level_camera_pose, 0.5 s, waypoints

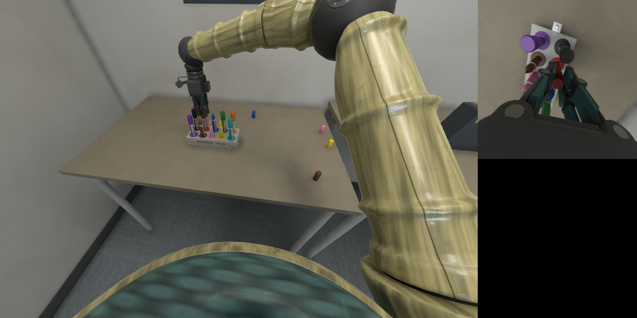R -167 375 662, 0 100 0, 15 -1 99, 16. Base. Camera 517, 0 72 69, 100 0 0
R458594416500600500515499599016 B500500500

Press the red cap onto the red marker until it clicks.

R458591416500600500515499599001
